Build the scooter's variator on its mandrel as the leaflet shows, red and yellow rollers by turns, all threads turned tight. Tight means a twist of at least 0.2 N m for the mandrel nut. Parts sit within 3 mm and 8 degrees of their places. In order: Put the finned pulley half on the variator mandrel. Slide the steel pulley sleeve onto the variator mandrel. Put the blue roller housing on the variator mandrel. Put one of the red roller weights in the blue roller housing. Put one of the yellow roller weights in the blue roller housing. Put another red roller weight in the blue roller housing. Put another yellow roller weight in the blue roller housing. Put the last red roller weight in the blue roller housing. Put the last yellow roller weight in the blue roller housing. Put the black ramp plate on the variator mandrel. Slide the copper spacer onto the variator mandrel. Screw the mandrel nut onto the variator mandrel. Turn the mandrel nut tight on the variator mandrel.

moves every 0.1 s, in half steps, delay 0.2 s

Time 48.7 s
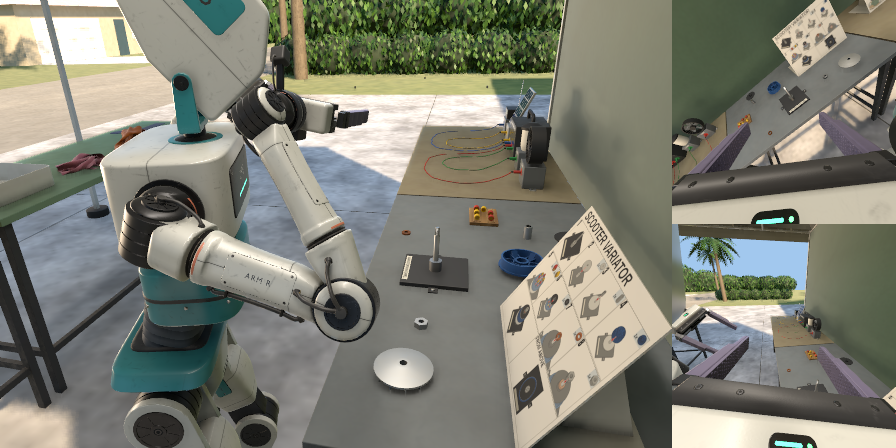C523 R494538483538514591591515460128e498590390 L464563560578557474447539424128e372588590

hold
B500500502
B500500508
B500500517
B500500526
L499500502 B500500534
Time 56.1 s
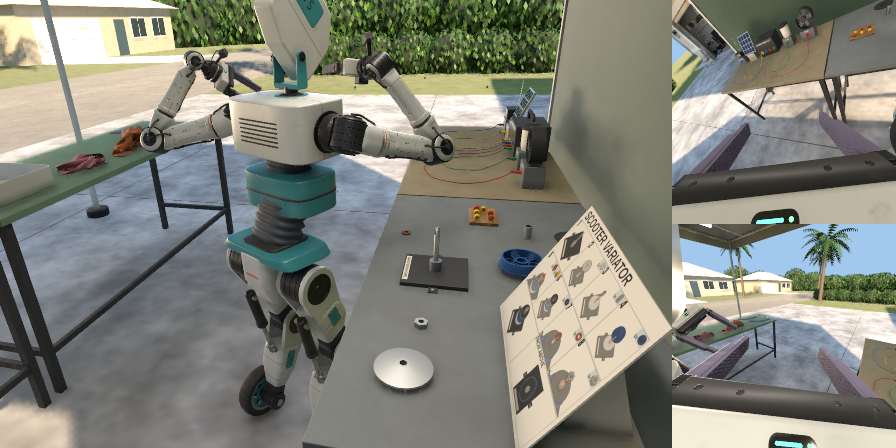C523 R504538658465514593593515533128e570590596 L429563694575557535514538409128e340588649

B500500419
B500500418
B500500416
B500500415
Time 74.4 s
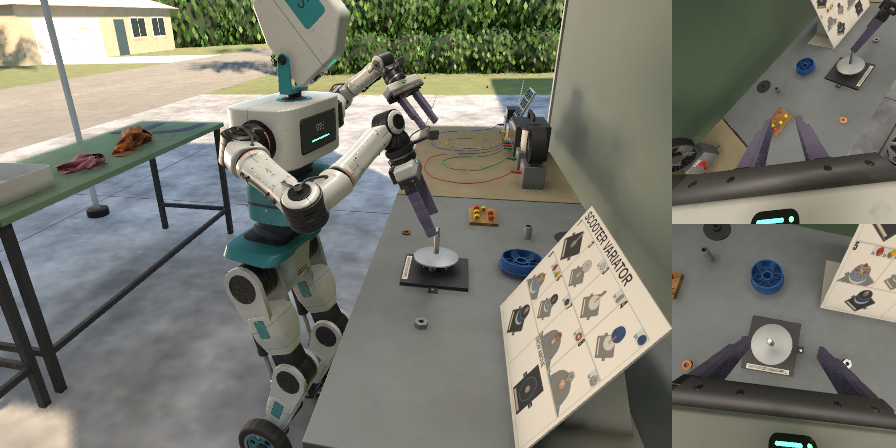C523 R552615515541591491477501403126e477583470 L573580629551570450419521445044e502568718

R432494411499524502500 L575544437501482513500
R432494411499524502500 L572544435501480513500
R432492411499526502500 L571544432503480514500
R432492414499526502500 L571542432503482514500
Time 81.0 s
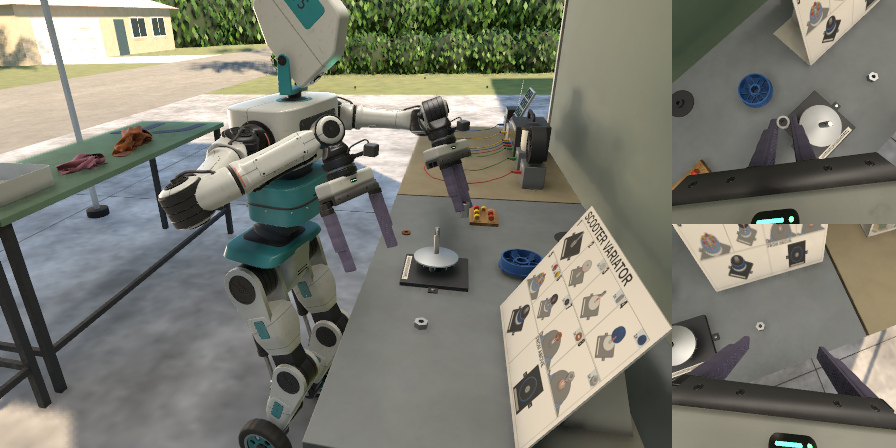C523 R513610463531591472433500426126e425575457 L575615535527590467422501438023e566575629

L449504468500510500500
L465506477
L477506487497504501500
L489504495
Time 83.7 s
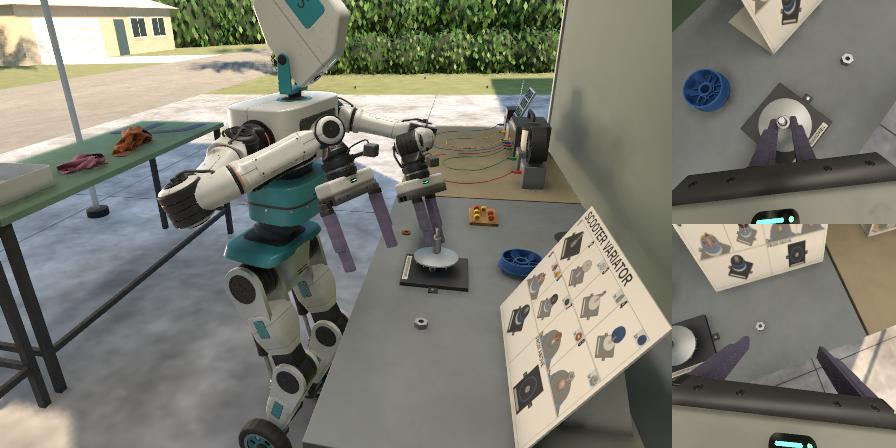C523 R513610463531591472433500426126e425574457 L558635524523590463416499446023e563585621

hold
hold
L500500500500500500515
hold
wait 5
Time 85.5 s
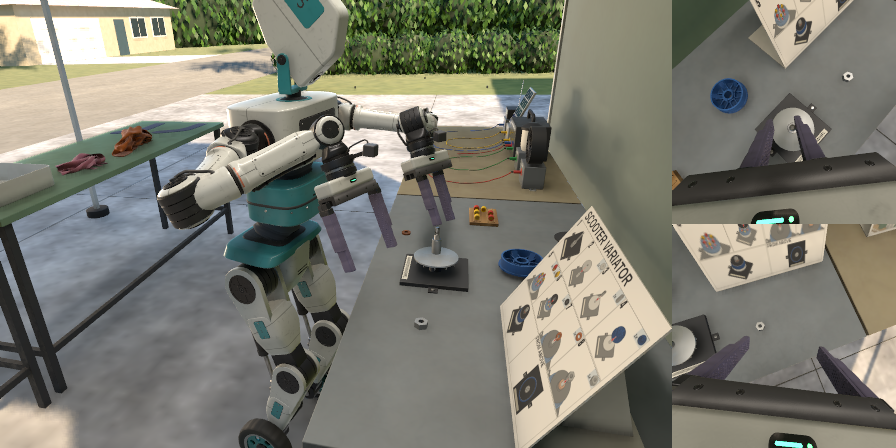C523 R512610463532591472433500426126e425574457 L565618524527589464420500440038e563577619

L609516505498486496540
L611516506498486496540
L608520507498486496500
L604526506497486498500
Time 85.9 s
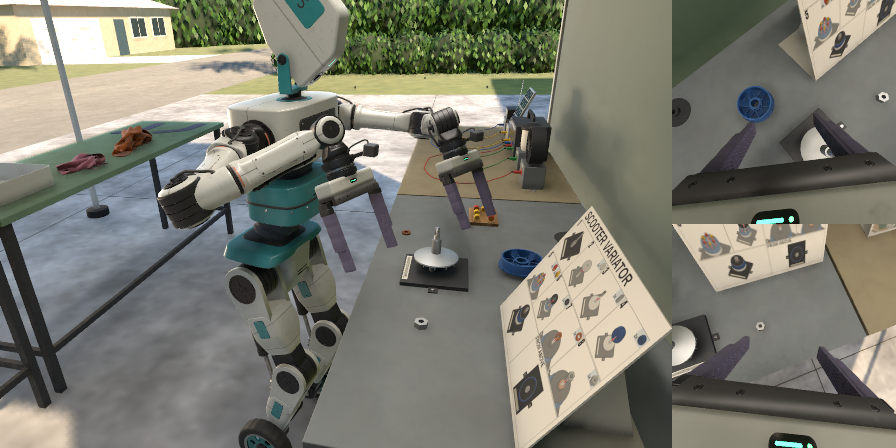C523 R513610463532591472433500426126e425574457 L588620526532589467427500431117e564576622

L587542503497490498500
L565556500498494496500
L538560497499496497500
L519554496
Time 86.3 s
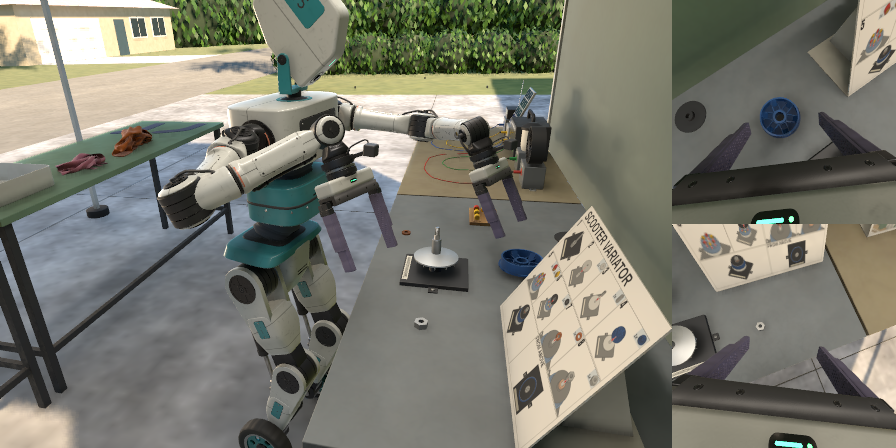C523 R513610463531591472433500426126e425574457 L609628527535588468433500425126e564578620

L508540496
L501526498
L501512498
hold
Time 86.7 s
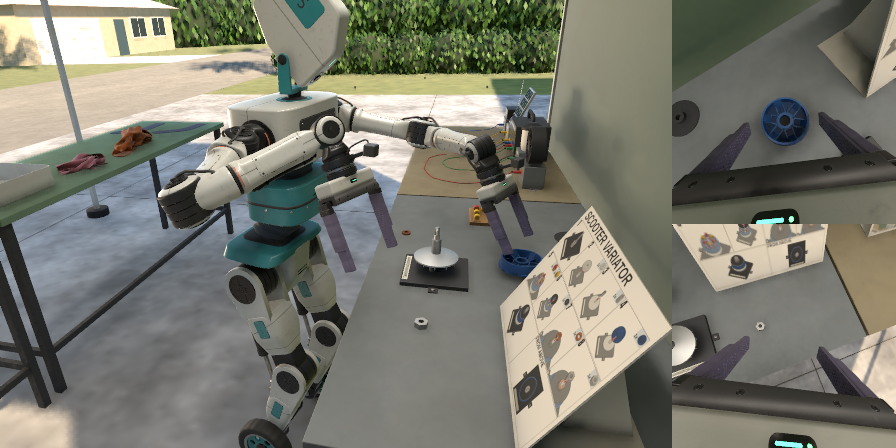C523 R513610463531591472433500426126e425574457 L613638527536588469434500425126e562583618

L500500500
hold
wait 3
L502516497
L506532494
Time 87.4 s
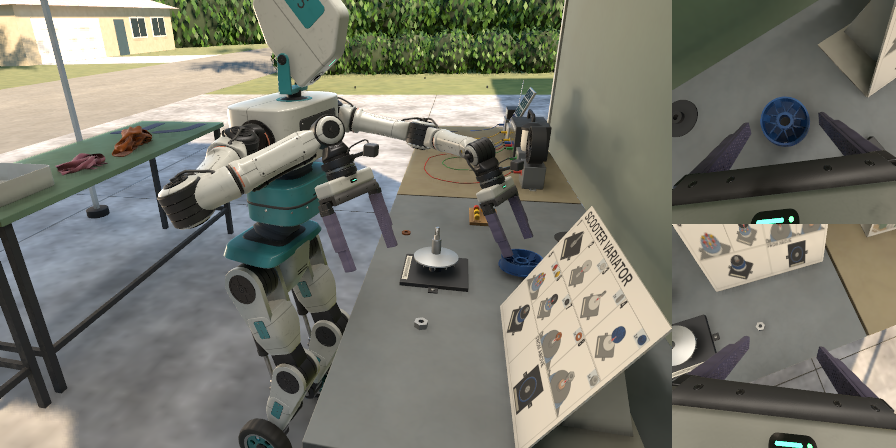C523 R513610463531591472433500426126e425574457 L613639527537588468434500425126e562583618

L506536494
L505532496
L503526495
L503522495
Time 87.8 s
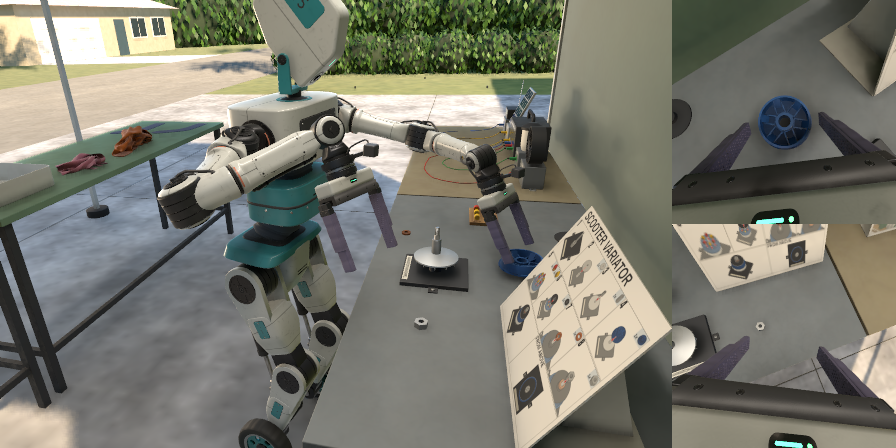C523 R513611463531591472433500426126e425574457 L614644526536588469434500425126e561586617

L502516497
L503510499500500500460
L501504498500500500460
L500500500498500499460
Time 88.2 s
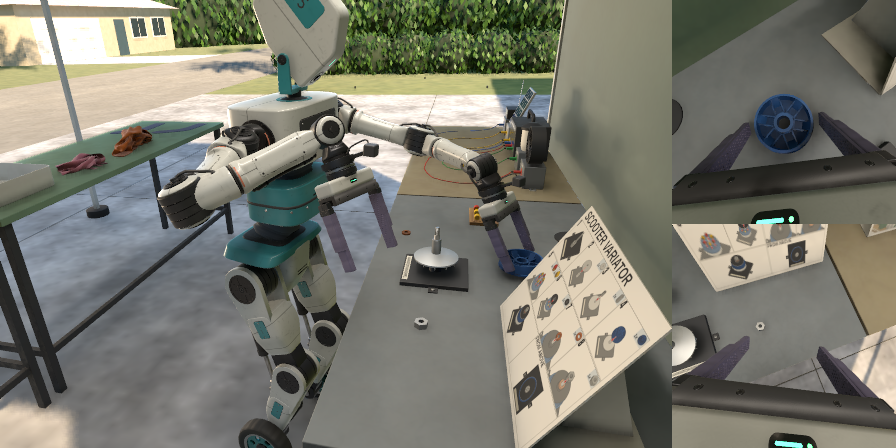C523 R513610463531591472433500426126e425574457 L615649525536588469434500425126e560588615

hold
L500500500500500500460
L500500500500500500460
L500500500500500500490
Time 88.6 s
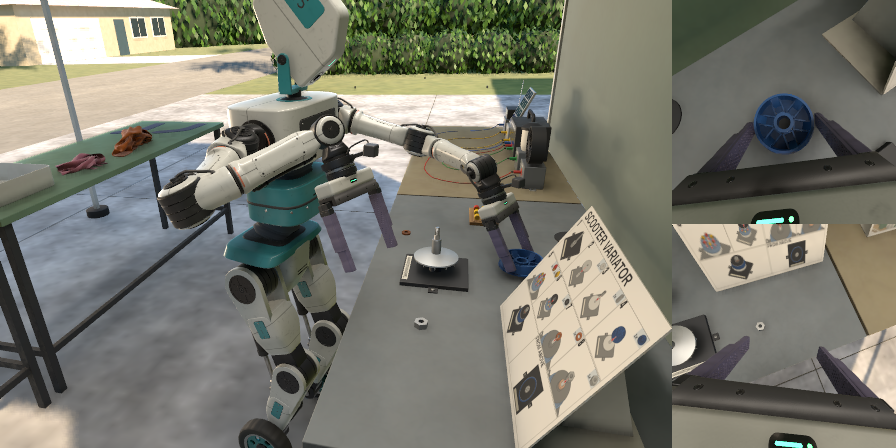C523 R513610463531591472433500426126e425574457 L615649525537587468434500425104e560588615

L500500500500500500490
L500500500500500500490
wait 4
L500476500500504500500
L497450498502506501500
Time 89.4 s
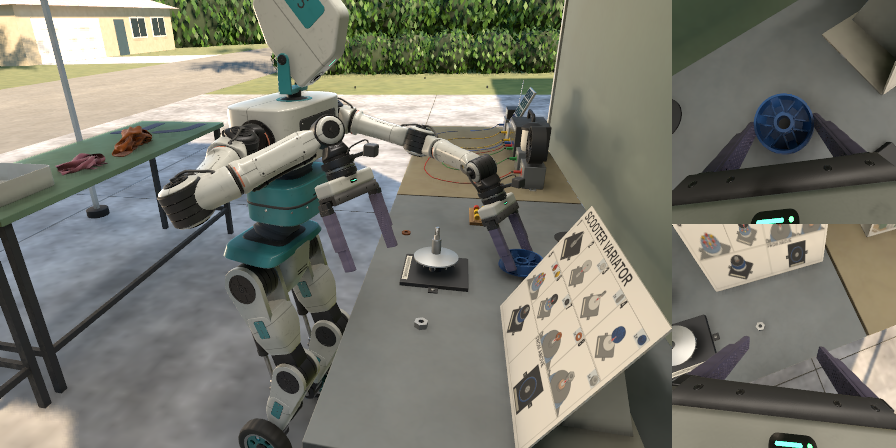C523 R513610463531591472433500426126e425574457 L615649525537587468434500425104e560588615

L487420498500508500500
L468406498500510500500
L448408499500512500500
L431416500500512500500
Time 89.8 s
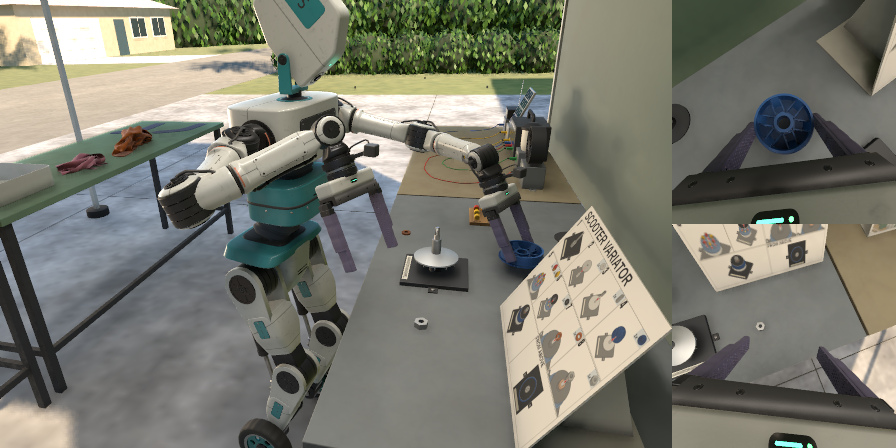C523 R513611463531591472433500426126e425574457 L613640525535588467431500427104e561584617

L419424499500512500500
L415428498500512500500
L407436498499512502500
L405446499499512502500
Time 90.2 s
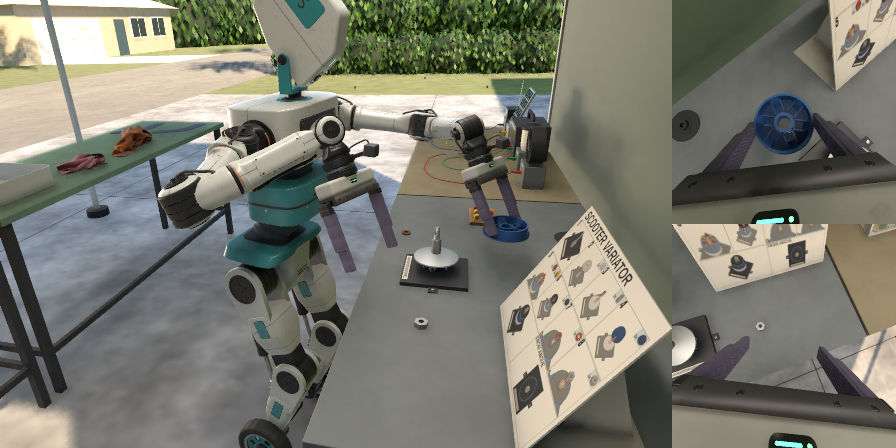C523 R513611463531591472433500426126e425574457 L600622525532588465425501434104e564577621

L402464500500512500500
L399482500500512500500
L407498498500512500500
L422508498499510502500
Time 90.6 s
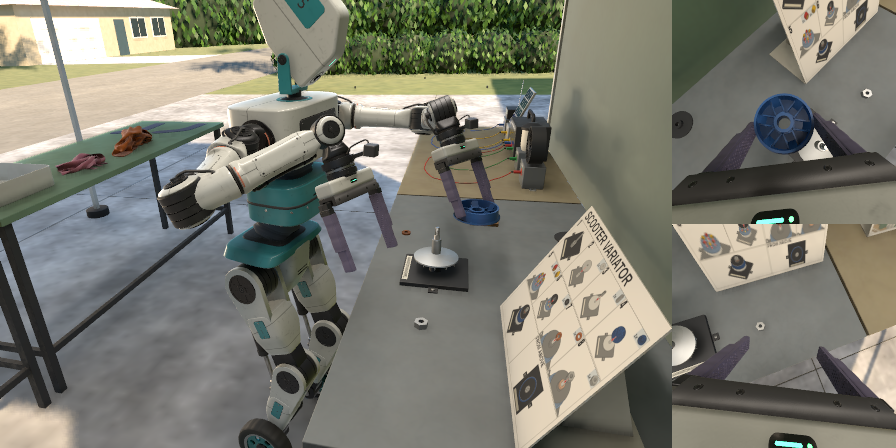C523 R513611463531591472433500426126e425574457 L579611524529588462420500441104e565573622

L441512499499506502500
L457510500498504499500
L471506500500504500500
L483502501
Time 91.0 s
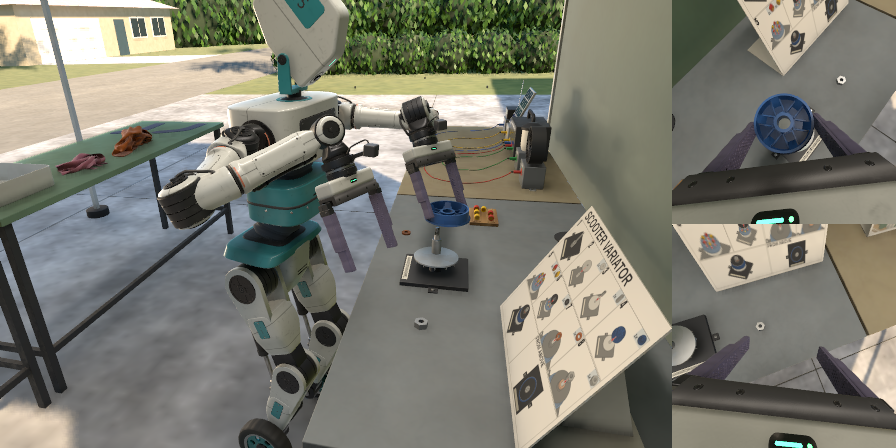C523 R513611463531591472433500426126e425574457 L562613524526588460416500446104e564574621

hold
L497498501
L497498501498500499500
hold
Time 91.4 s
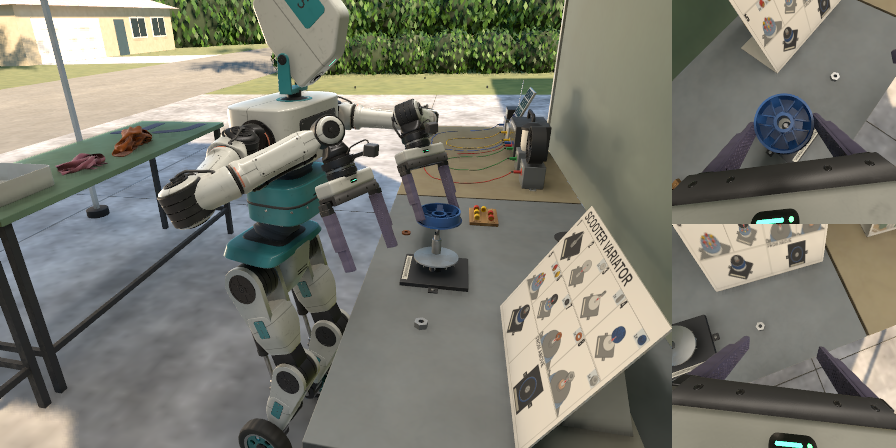C523 R513611463531591472433500426126e425574457 L558614524525588459415500448104e564575620

hold
hold
hold
L500504500
L499510502
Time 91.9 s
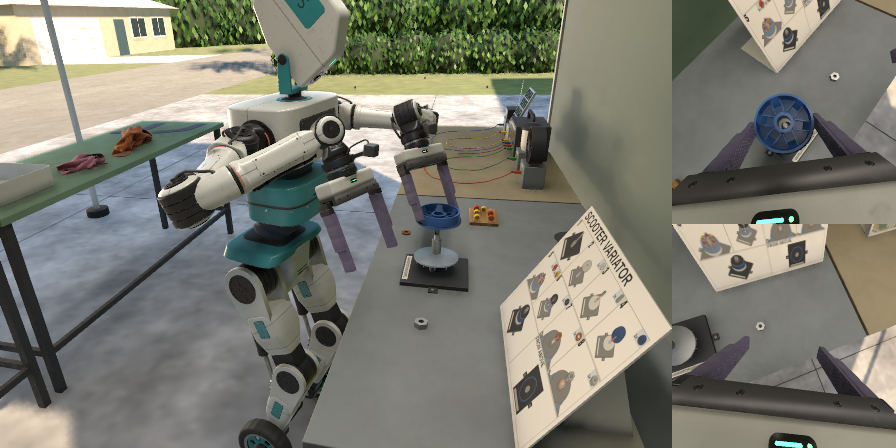C523 R513611463531591472433500426126e425574457 L558614524525587459415500448104e564575620

L499516502
L500520500
L500522500
L499520502
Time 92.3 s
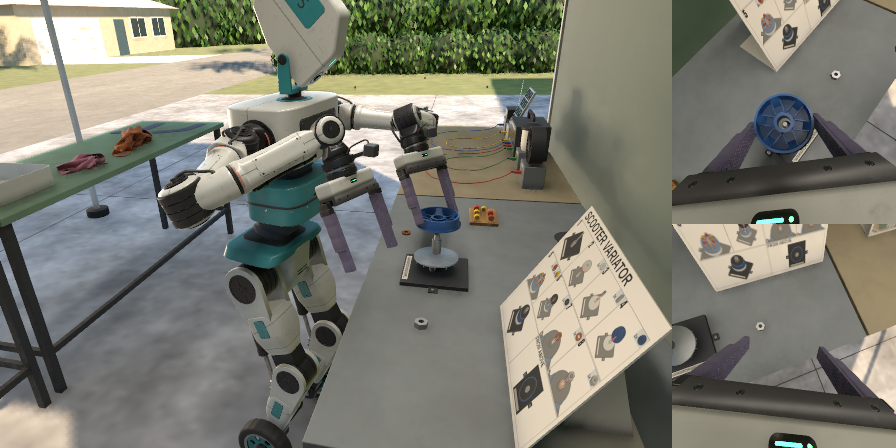C523 R513611463531591472433500426126e425574457 L558617524526587459415500448104e564576621

L499520502
L500522500
L500522500
L500524500
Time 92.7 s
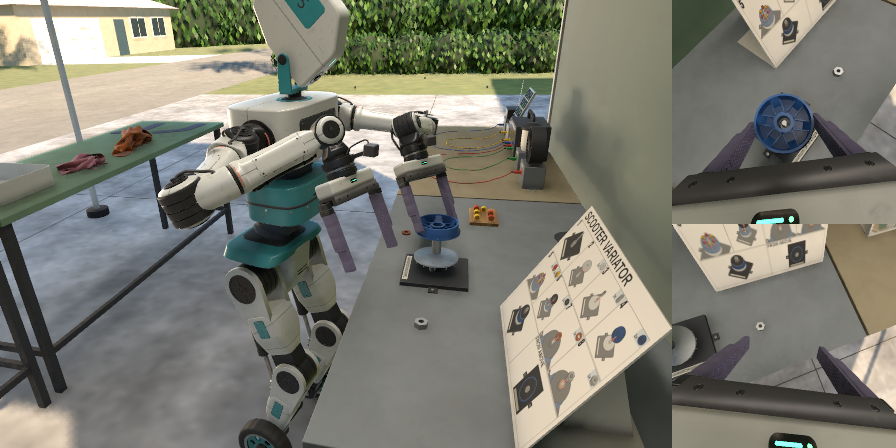C523 R513611463531591472433500426126e425574457 L558622524526587459415500448104e564579622

L500530500
L500536500
L500534500
L499524502
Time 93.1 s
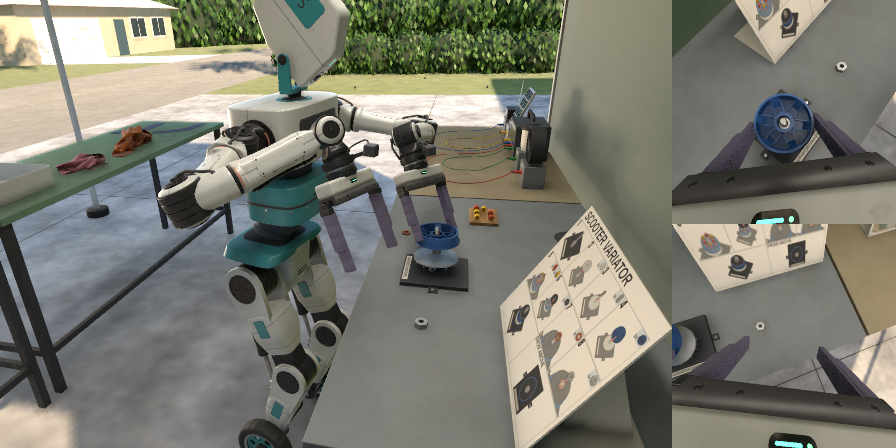C523 R513610463531591472433500426126e425574457 L558629524526587459415500448104e563582622

L499514502
L500506500
R500500500 L500500500
hold
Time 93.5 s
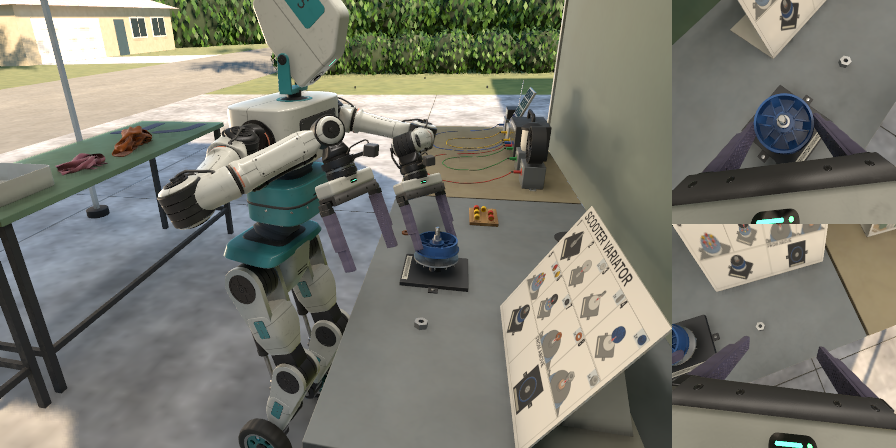C523 R513610463531591472433500426126e425574457 L558634524526587459415500448104e563585623

hold
L500502500500500500514
hold
hold
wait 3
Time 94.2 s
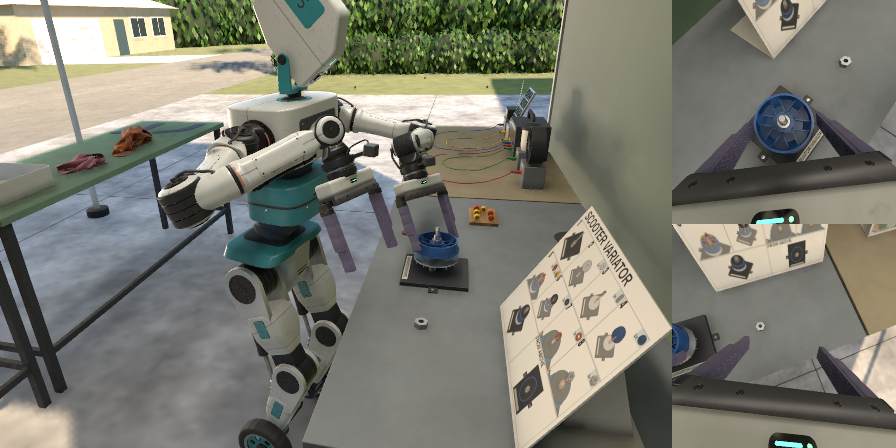C523 R513611463531591472433500426126e425574457 L558634524526587458415500448118e563586623

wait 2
L500476500
L500450500502498501500
L499430502503492502500
L503424507503484502460
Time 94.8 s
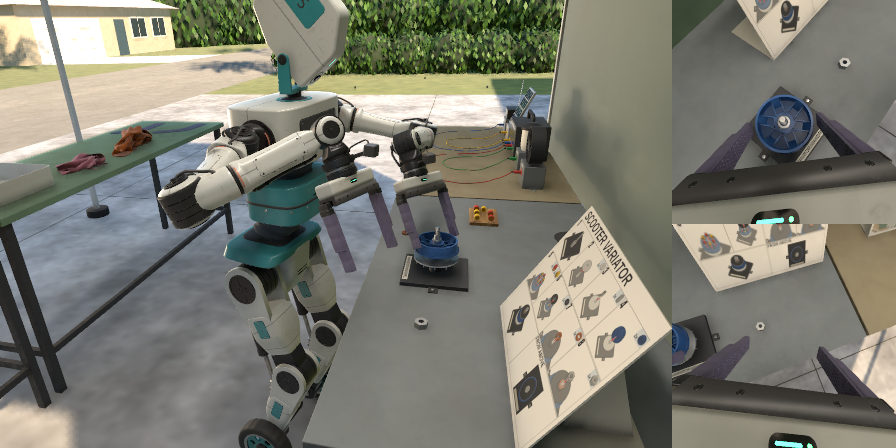C523 R513611463531591472433500426126e425575457 L558631524526587459415500447118e563585623

L519432525502480504460
L534448547502480504460
L550472569502480504500
L561494581503478502500
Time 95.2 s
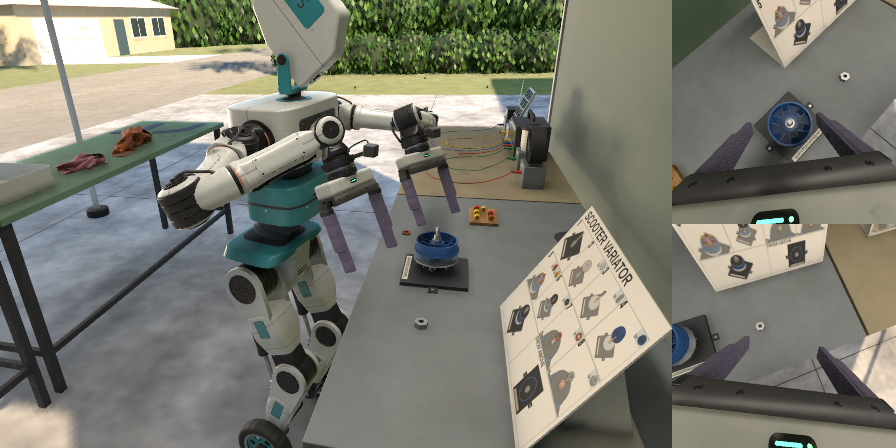C523 R513611463532591472433500426126e425574457 L561616528528589463422499438118e564576621

L565506586503478502460
L565508586503478502460
L564506588503478502460
L564506588503476502463
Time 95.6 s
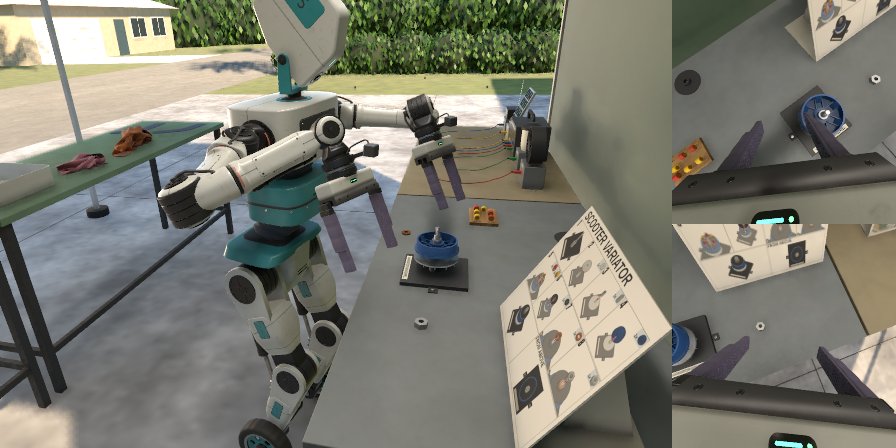C523 R513611463532591472433500426126e425574457 L574614546532590470433499426076e566575634

L564508588502476501500
L564506588502478501500
L565506586502478501500
L565506586502476501500
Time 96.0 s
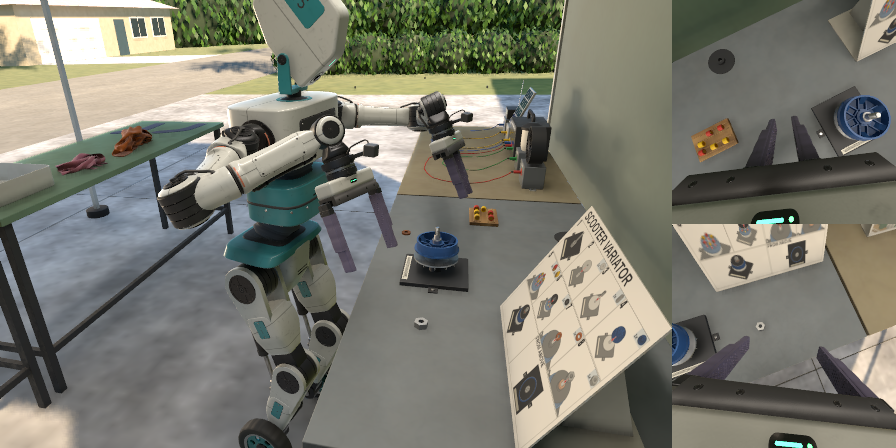C523 R513611463532591472433501426126e425574457 L587616565535591476447499415028e566576651

L564506588503476499500
L564506588501478498500
L563510585501478498500
L561520581501478498500
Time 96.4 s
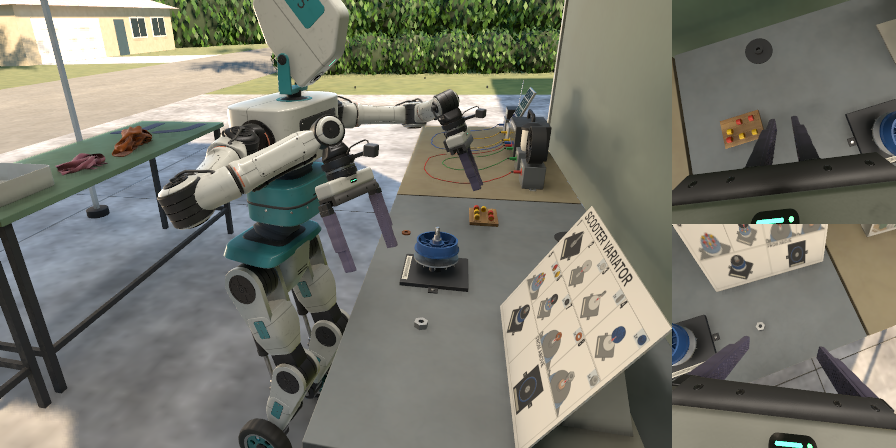C523 R513611463532591472433500426126e425574457 L601617584538591484462499407028e563577665

L553544569501484498500
L541564551501490498500
L524572528e489516517
L512568511e492512512
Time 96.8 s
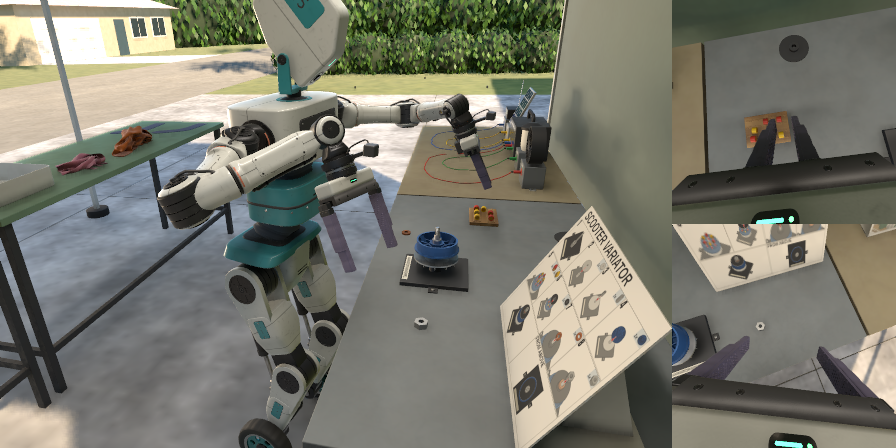C523 R513611463532591472433500426126e425574457 L614624601541591489475500403028e559578675

L506556502e496516502
L503542499e497516501
L501526498
L500512500
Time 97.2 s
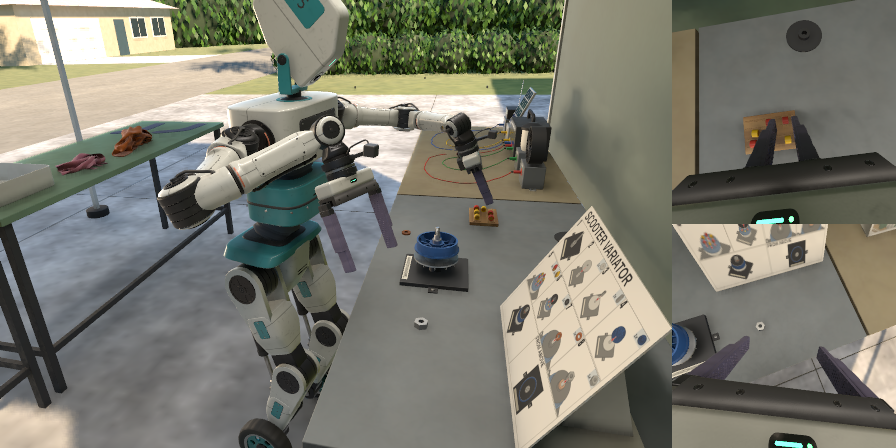C523 R513611463531591472433500426126e425575457 L616638603541591490476500403028e557582678

L500504500
hold
hold
hold
